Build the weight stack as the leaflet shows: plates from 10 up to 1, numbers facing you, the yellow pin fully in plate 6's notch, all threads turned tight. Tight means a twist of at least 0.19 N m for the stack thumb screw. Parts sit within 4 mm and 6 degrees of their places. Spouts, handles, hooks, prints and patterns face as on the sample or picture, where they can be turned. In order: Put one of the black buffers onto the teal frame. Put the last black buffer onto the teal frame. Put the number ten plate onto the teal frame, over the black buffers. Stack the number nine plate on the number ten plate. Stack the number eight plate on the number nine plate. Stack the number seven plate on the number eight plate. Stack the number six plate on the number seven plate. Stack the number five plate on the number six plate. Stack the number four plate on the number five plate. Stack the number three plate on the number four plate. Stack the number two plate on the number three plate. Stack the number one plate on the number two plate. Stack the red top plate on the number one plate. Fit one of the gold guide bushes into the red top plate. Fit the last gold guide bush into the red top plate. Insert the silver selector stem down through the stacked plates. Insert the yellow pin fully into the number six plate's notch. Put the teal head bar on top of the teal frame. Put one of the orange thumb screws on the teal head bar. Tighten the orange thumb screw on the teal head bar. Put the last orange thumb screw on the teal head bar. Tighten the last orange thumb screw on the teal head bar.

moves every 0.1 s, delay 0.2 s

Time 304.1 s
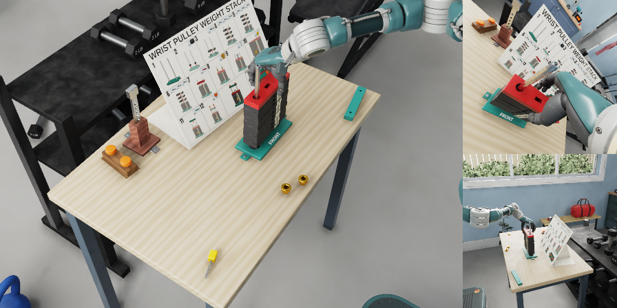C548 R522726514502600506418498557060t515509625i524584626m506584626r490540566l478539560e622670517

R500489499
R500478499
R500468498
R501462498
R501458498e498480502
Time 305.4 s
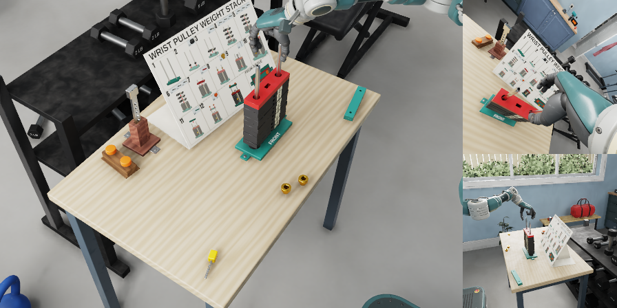C548 R522698514502600506418498557060t515509625i524584626m506584626r490540566l478539560e622657518

Rt500498500i499504500m500495498
Rt500491501i497511501m499481489
Rt500484500i494517500m499463469
Rt500482498i494516498m500467460
Ri495509497m501482463
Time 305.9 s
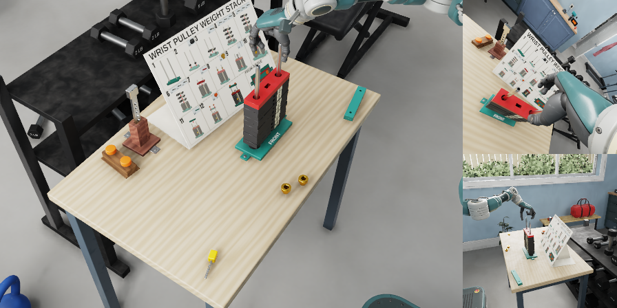C548 R522698514502600506418498557064t515500625i520596626m505562612r490540566l478539560e622657518

Rm501495480
Rm501499492
Rm500500497
hold
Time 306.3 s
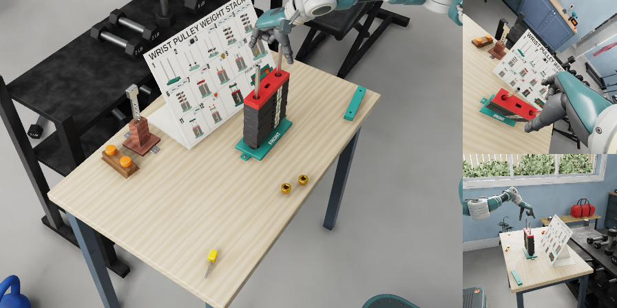C548 R522698514502600506418498557069t515488623i516601625m506543575r490540566l478539560e622657518

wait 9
R511506490498501501500t500508501i499498500
R522513480495501503500t500514501i499492500
R529521473492502506500t500516501i500490500
R529526470490502507500t500513500
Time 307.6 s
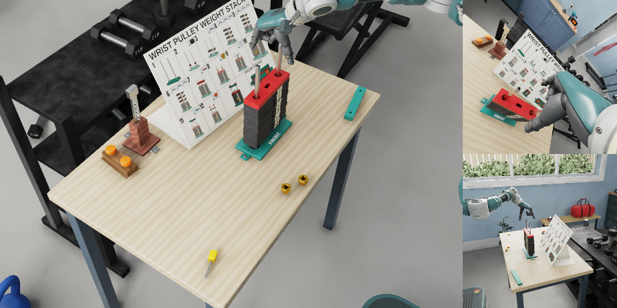C548 R525700511501600504418499557063t515493624i515598626m506544574r490540566l478539560e626659519

R525532467488502508500t500513500i500492499
R520535466487502508500t500513500i500489500
R514538466488502508500t500506500i500489500e520520498
R510539466489502508500t500503500i500495500
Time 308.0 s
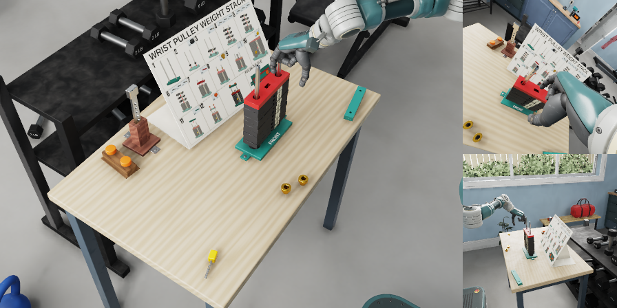C548 R535711498490599489420499560039t515511624i515586625m506544574r490540566l478539560e639668520

R506540466489502508500t500502500i500495500
R503541466490502507500i500497500
R499542467492501506500t500503500i500495500
R497542467493501506500t501513498i501486497m500500498r500500498l501501498
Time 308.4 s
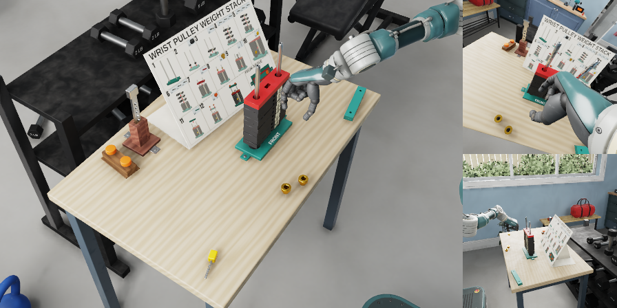C548 R539730482477593472422500563028t515517624i515577626m506544574r490540566l478539560e643678518

R496541467494502506500t500501500i499500500m500500501r501500500l501500500e495531487
R495539468494502505500t500497500i500504500m500500501r500500501
R494533472496501503500r500500501l500500501
R495526479497500502500
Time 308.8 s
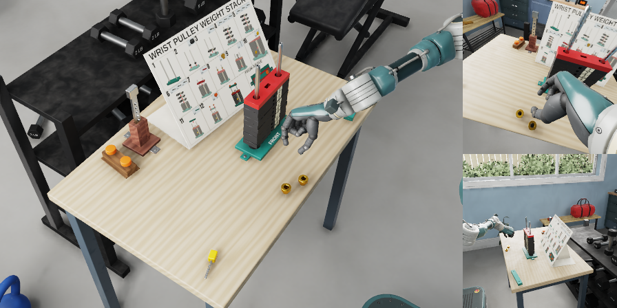C548 R537747469470588464423500564023t515521624i515573625m506543574r490540566l479539559e641692513

R497514488
hold
hold
hold
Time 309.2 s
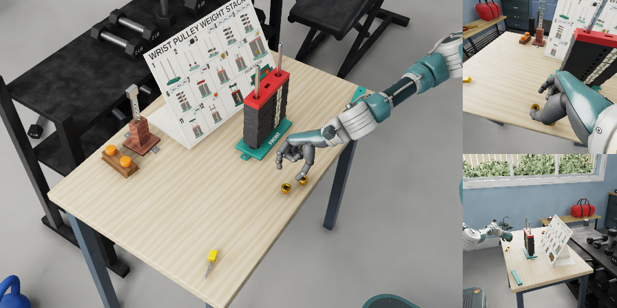C548 R535754463468586461423501564027t515518624i515575625m506544574r490540566l479539560e639698509

hold
R501513499
R501527500
R502532500e501512493
R501527500e500510494
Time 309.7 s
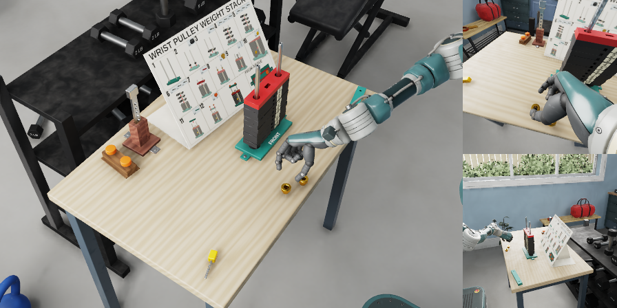C548 R535758463468587461423501564027t515518624i515576625m506544574r490540566l479539560e640700508

R500522499e500509494
R500517499e500508494
R500510499e501504497
Re500501499
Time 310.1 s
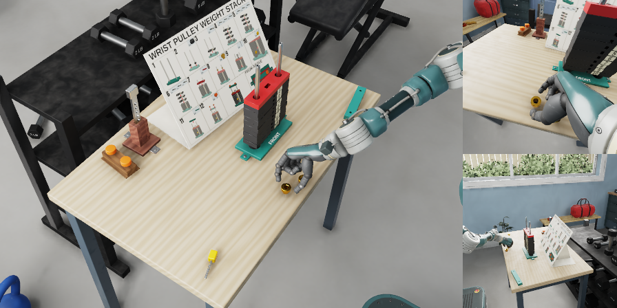C548 R535770464468587461423501564027t515518624i515576625m506544574r490540566l479539560e639704505

hold
hold
Rt500505500i500496500
hold
Rt500505500
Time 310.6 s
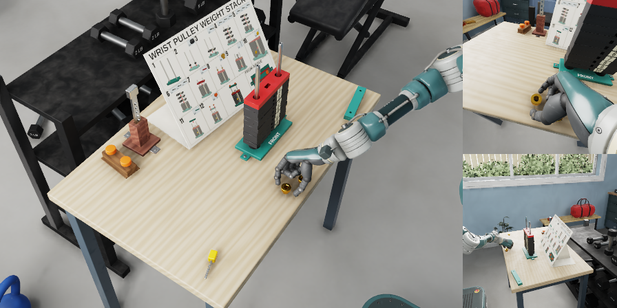C548 R535771464468587461423501564024t515520624i516574625m506544574r490540566l479539560e639704505

Rt500504500i500496500
hold
Rt500503500i500497500
Rt500503500i500497500
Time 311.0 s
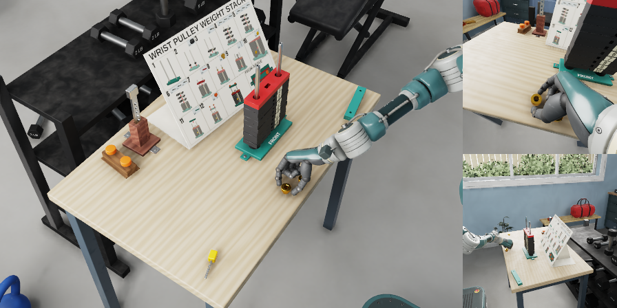C548 R535771464468587461423501564017t515525624i516570625m506543574r490540566l479539560e639704505

Rt499503500i499497500
Rt499503500i499497500
Rt500503500i500496500
Rt500501500i500496500
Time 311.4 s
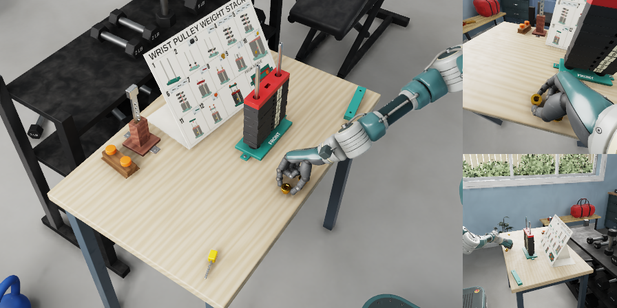C548 R535771464468587461423501564013t515527624i515567625m506543574r490540566l479539560e639704505

Rt501503499
Rt501509498i501492498m500500497r500500497l500500498
Rt501515496i502487496l501500497
Ri502487495m500500497r500500497
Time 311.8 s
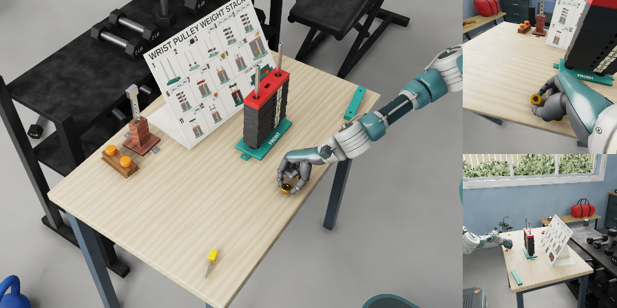C548 R535771464468587461423501564011t515529624i515566626m506543574r490540565l479539559e639704505

Rt501515496i502485496m500500497r500500497l501501497
Rt502516496i502486496m500500497r500500497
Ri502486496m500500497r500500497l500500498
Rt502516495i502485495m500500497r500500497l500500498
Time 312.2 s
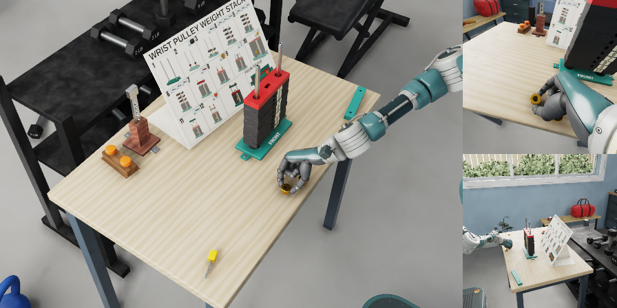C548 R535771464468587461423501564009t515530624i515564625m506544569r490540561l479540555e639704505

R501494499m500500497l500500498
R501483499m500500497r500501497l500501498
R500470499i503484495m500500497l500501498
R499459499e500481513
